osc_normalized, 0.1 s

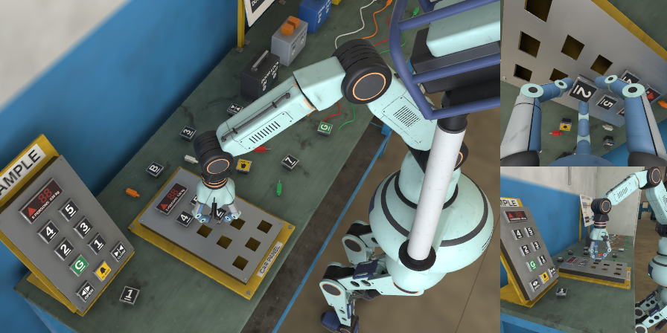R 377 380 88, 0 -1 -100, 100 -1 0, 39, tips 0 -26 146, 25 13 146, -24 14 146. Base. Camera -20 957 1263, 27 -51 -81, -87 -50 2

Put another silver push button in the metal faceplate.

[0.024, 0.055, -0.005, 0.000, 0.000, 0.000, 0.66, 0.000, 0.000, 0.000, 0.000, 0.000, 0.000, 0.000, 0.000, 0.000, 0.000, 0.000, 0.000]
